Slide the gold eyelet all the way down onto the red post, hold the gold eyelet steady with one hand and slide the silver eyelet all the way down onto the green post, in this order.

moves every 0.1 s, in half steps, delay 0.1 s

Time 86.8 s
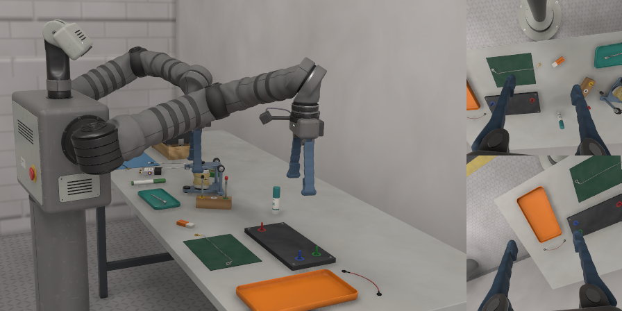C515 R546611601500600500484500599124e493570661 L476628697500600500483500599124e424557762

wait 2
R500500497
R499500492497500500500
R497498483494500501500
R496498475492500501500e508518496
R493496468489500502500e512524494
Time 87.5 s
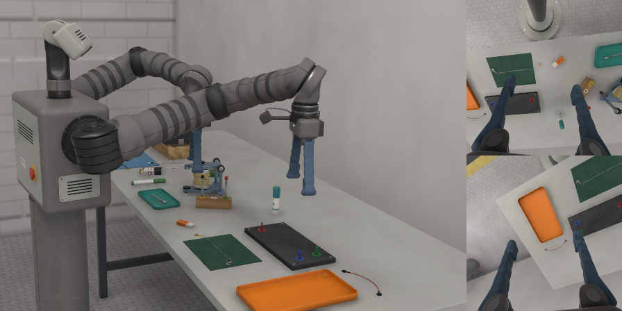C515 R546611599500600498484502599124e493571660 L476628697500600500483500599124e424557762

R491496461485500504500e513530492
R489492457482500504500e514532490
R488490452481498506500e515536489
R487488446479498505500e518540486
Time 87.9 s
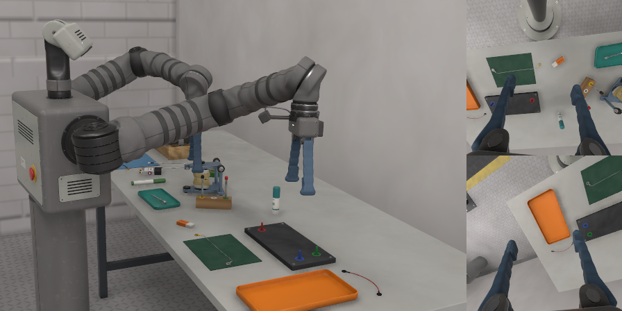C515 R544609592498599489483511598124e496577659 L476628697500600500483500599124e424557762

R485484442475498507500e519546484
R480480442473498507500e517552483
R479474440469498510500e518556481
R476470441467498511500e518560478
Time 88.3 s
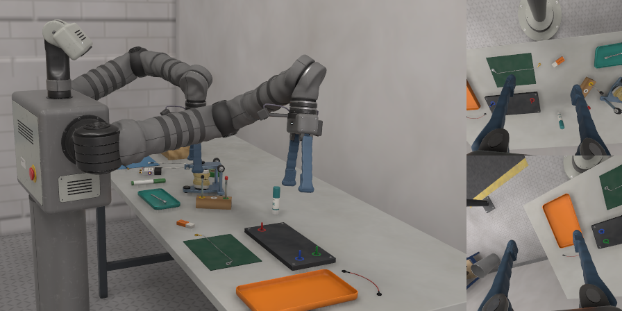C515 R541606582494596474481525595124e499585655 L476628697500600500483500599124e424557762

R475464443463498513500e519566474
R474460447462496515500e517572470
R472454453458496517500e515576469
R472448460456494520500e512580467
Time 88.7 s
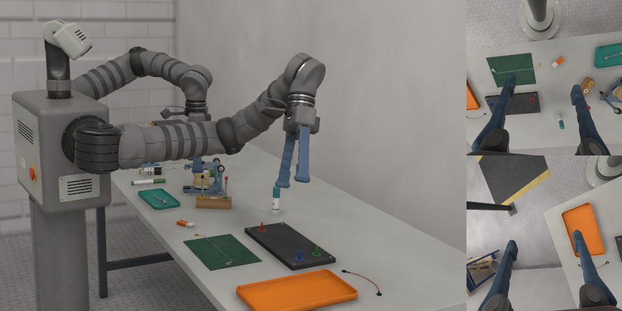C515 R536600572488587453477543587124e502598651 L476628697500600500483500599124e424557762

R472444470453494521500e508584461
R474442481451494524500e506586457
R476440495450494526500e501590454
R479440509447494529500e497592449
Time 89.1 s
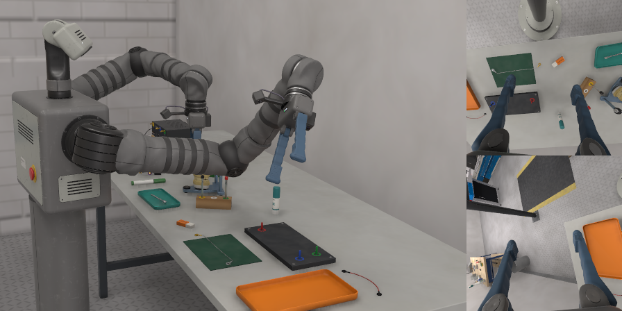C515 R531589567480568429466563570124e504613643 L476628697500600500483500599124e424557762

R481444526445494532500e494594444
R484450543443494535500e487596439
R490458559442494537500e479596436
R493468576438492539500e476596431
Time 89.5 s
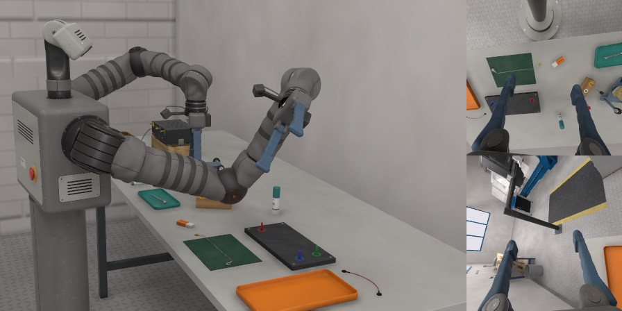C515 R528579572473535410450575544124e501630633 L476628697500600500483500599124e424557762

R495484590437492541500e467594425
R494502604434494544500e461594420
R483510603430504546500e459586402
R457494577425528543500e466566375
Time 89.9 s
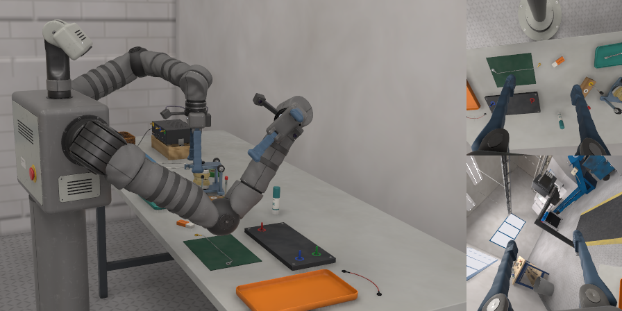C515 R527577589475490404429570511124e495647619 L476628697500600500483500599124e424557762

R429470548422552533500e478540352
R416454538423570521500e485514339
R416458553425576513500e486494337
R422474575425580505500e482478340
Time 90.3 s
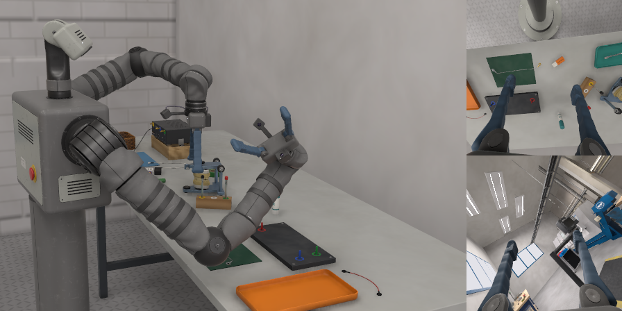C515 R517573598460447425418558503124e492652598 L476628697500600500483500599124e424557762

R432498592427580499500e478464342
R439524606425580491500e477448346
R438550628421580476500e476434355
R432568650420580457500e480430380
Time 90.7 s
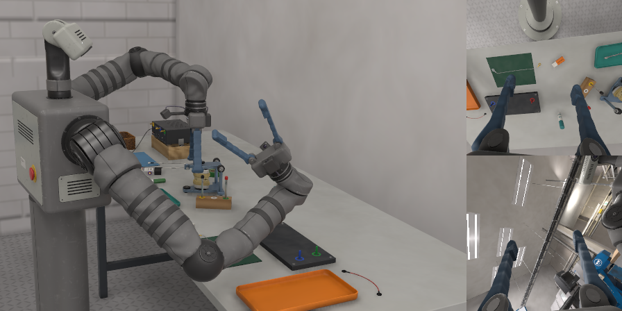C515 R503573616436424489423562516124e487644564 L476628697500600500483500599124e424557762

R437580664422578444500e486434409
R458592662429576437500e491438430
R490602648436576435500e491440440
R522604627443578432500e490438441
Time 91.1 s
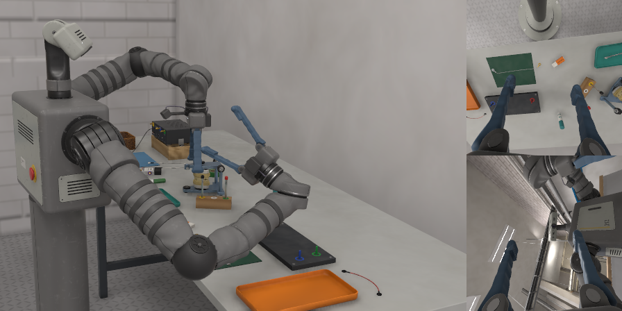C515 R493588644426456551455588511124e485634551 L476628697500600500483500599124e424557762

R555600606451580431500e489436443
R581586583461578428500e488434447
R603566562469576426500e490432451
R616536544479572423500e490432456
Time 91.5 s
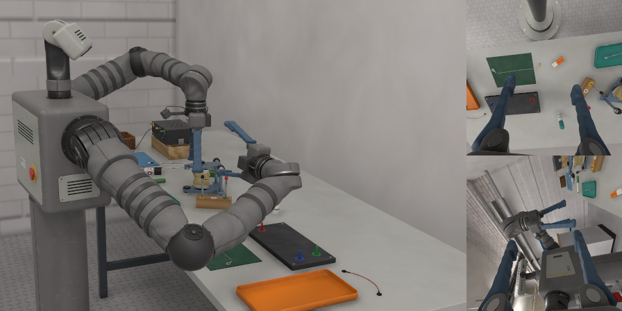C515 R502606663451503587497600495124e483624542 L476628697500600500483500599124e424557762

R619504529488568420500e487430459
R613470517495562418500e490430463
R588452514498550420500e494436471
R535480523494526444500e504462491
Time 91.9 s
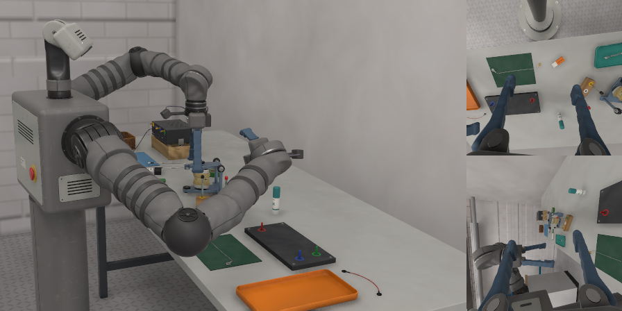C515 R522608668495524597539590480124e482612536 L476628697500600500483500599124e424557762

R480526532484500478500e518494513
R443566538475484507500e530516531
R428580535467480518500e535522540
R426582531464480519500e539520545
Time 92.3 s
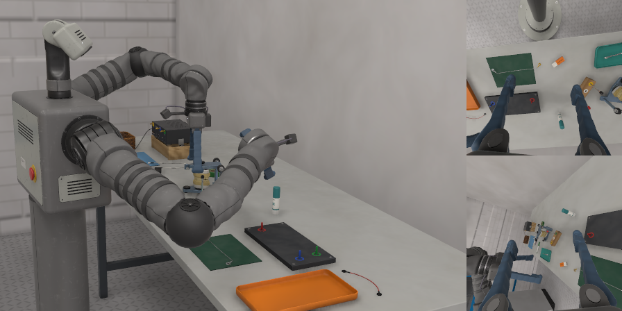C515 R519614673499534594550582471124e486613540 L476628697500600500483500599124e424557762

R428578525462480515500e540514548
R433576518461480514500e541508549
R439570513460482511500e542500552
R444566506458484507500e542496552
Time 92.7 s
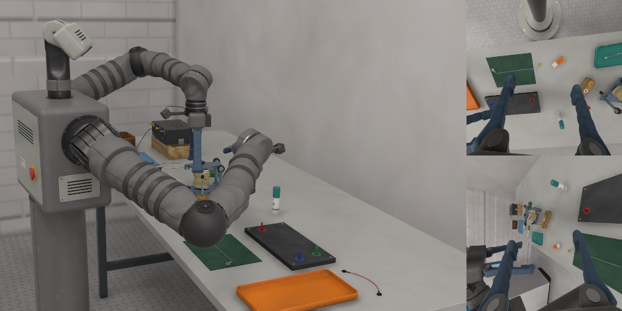C515 R506628678484554582546578458124e493615548 L476628697500600500483500599124e424557762

R450560501458486504500e542490552
R456556496459490503500e540486551
R463550490458492500500e537480548
R472546485460494498500e535476547
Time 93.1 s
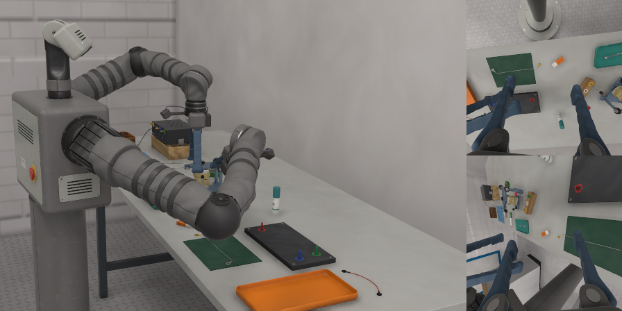C515 R497639678476572565548567443124e500613557 L476628697500600500483500599124e424557762

R478540482459496495500e533474546
R485536480461498492500e530472544
R490530476463498490500e529470543
R494526474465500490500e524468539
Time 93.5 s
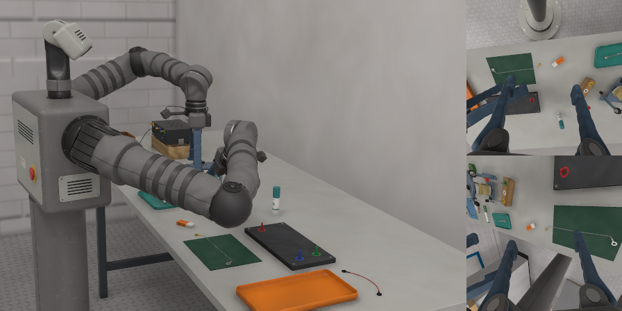C515 R493646675478587545551549430124e505608565 L476628697500600500483500599124e424557762

R500522473467502491500e523466536
R503518472468504490500e520466534
R507514473469504488500e518466533
R508510471472506487500e516468529
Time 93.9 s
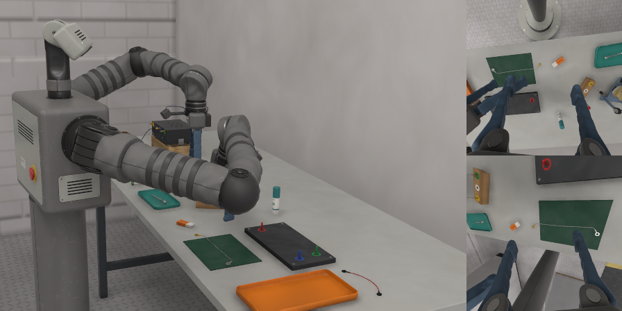C515 R493650670484595527553531421124e509602571 L476628697500600500483500599124e424557762

R509506474477506488500e513468527
R510504475478506489500e511470523
R511502478481506489500e509472521
R512500479483504490500
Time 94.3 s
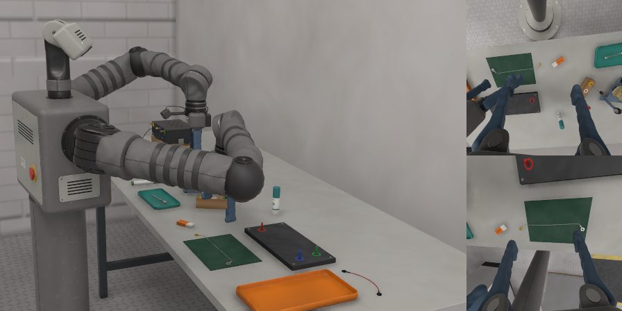C515 R495651665492599513551515416124e511597575 L476628697500600500483500599124e424557762

R510500480484504491500
R510500483486504492500
R507498487489504492500
R507498490492504494500
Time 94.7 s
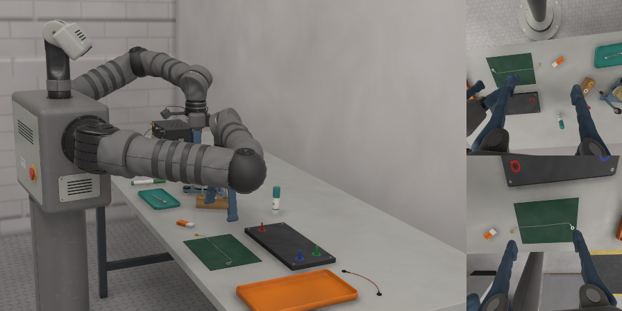C515 R497651662497600504550504413124e511594577 L476628697500600500483500599124e424557762

R503498492493504495500
R502500494
hold
hold
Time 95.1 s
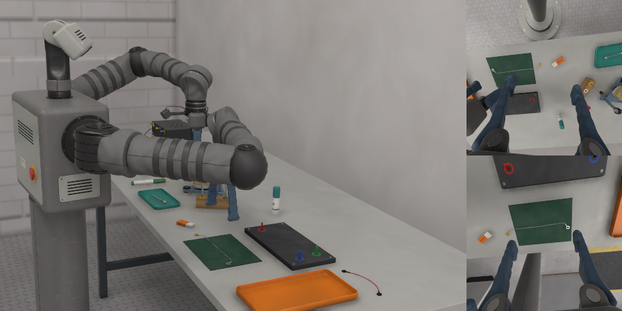C515 R498651660500600500548500412124e512593578 L476628697500600500483500599124e424557762

R500502500500500500460 L495506497500486500460
R502506501500500500460 L490512493500468500460
R500510500500500500460 L484522488499442502460
R500514500500500500460 L479530485499424502460
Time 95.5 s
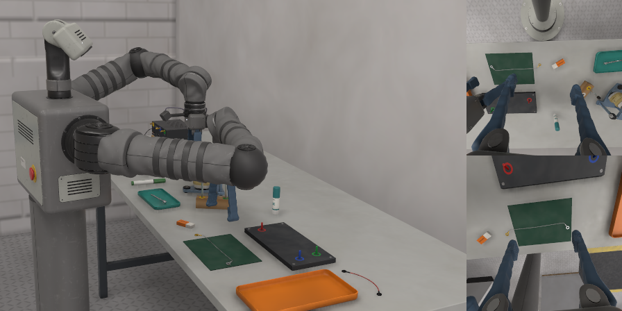C515 R498652660500600500548500412098e512593578 L475629696500600500467500594100e424558762

R500516500500500500460 L474536484499408502460
R500518500500500500460 L471538482499400502460
R500518500500500500460 L470540481498394503460
R500518500500500500460 L471540479496392502460
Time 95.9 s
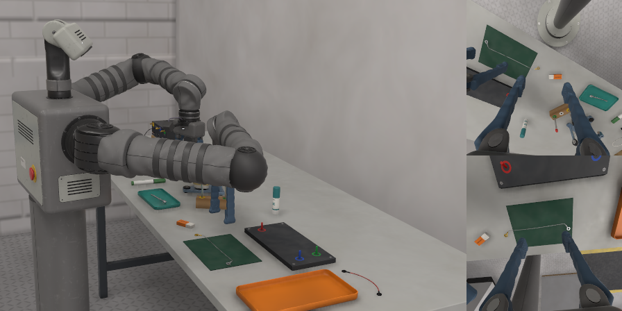C515 R498655660500600500548500412055e512595578 L470636693499600499419500559084e426564764

R500518500500500500463 L471540479497392500500e508554513
R500518500 L471540479497392500500
R500518500 L470542481497392500460
R500518500 L471542479497392500462
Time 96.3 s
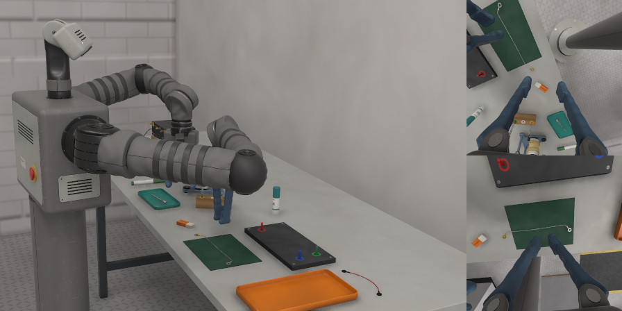C515 R498658661500600500548500412018e512596578 L464644689500600497400500496041e427574766

R500518500 L471542479498392499500
R500518500 L471540479497392498500
R500518500 L472540480497392498500e508562499
R500518500 L471540482497392498500e511564495
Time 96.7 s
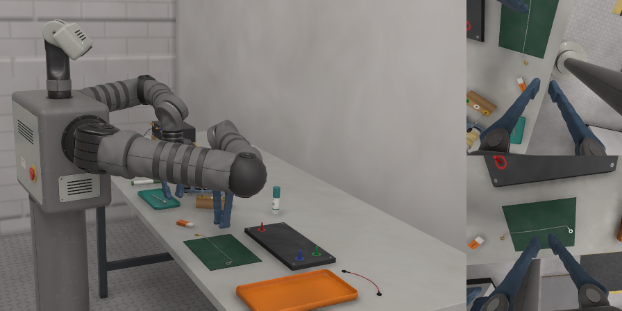C515 R498662661500600500548500412018e512598578 L459651685504600496424500434020e429583766

R500520500 L471540482498392499500e513564489
R500522500 L470540481500392497500e514562483
R500528500 L470540481500392497500
R500532500 L471540479500394497500
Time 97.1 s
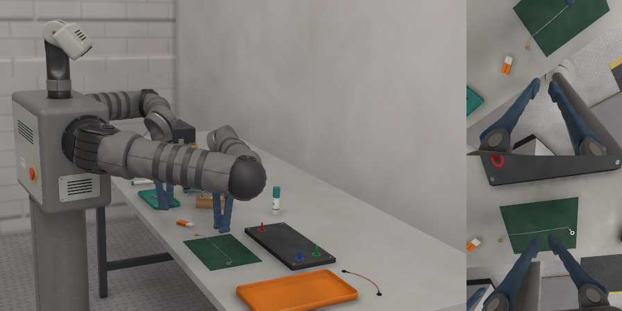C515 R498666661500600500548500412018e511600578 L454658682507600499482500402020e431595764

R500536500 L471538482501398498500
R500536500 L474536484501406498500
R500532500 L478530487501424498500
R500524500 L485522490501444498500
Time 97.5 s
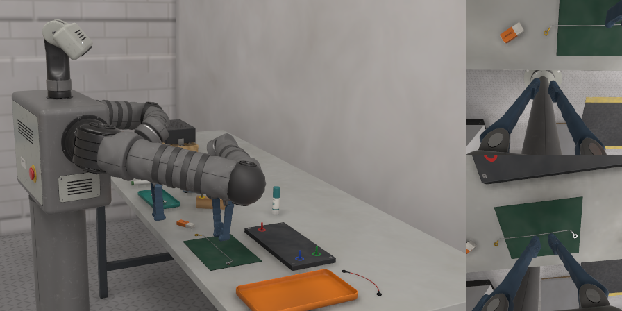C515 R498672661500600500548500412018e511603578 L449665679507600503539500408020e433605759

R500514500 L492512494501468498500
hold
hold
hold
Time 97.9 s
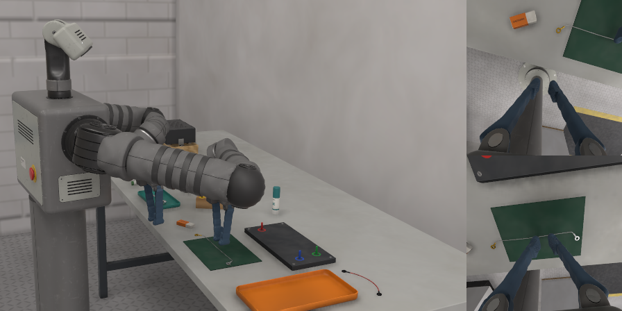C515 R498674661500600500548500412018e511604578 L448666678507600505552500415020e434607758

R500512500
R499526502
R498536503
R498536503
R499528502
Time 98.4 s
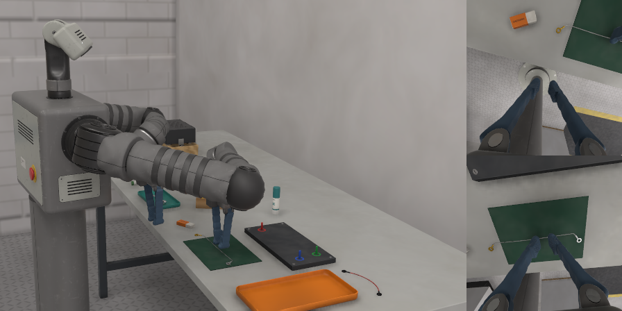C515 R497678661500600500548500412018e510607579 L448666678507600505552500414020e434607758

R500518500
R500508500
hold
hold
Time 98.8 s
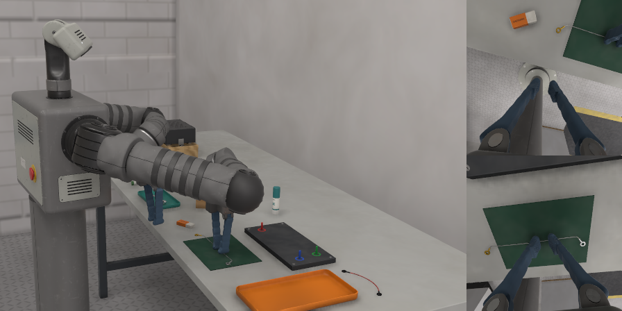C515 R497681661500600500548500412018e510608579 L448666678507600505552500414020e434607758

hold
hold
hold
hold
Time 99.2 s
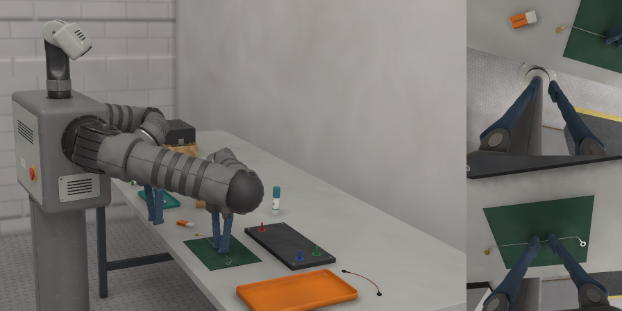C515 R497681661500600500548500412018e510608579 L448666678507600505552500414020e434607758

hold
hold
hold
R496504499500494500500
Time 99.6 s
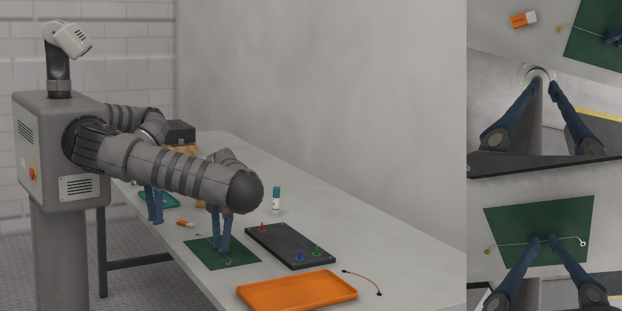C515 R497681661500600500548500412018e510608579 L448666678507600505552500414020e434607758

R489504502500486500500
R478504504500474500500e505492511 L499500502
R467504506500464500500
R455504507500452500500
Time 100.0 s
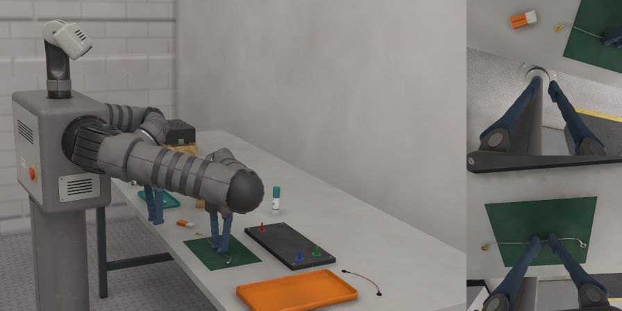C515 R495681662500600500556500417018e511607580 L448666678507600505552500414020e434607758

R450504508499444502500 L499500502
R448504507499442502500
R451504507499446502500
R459504505499456502500
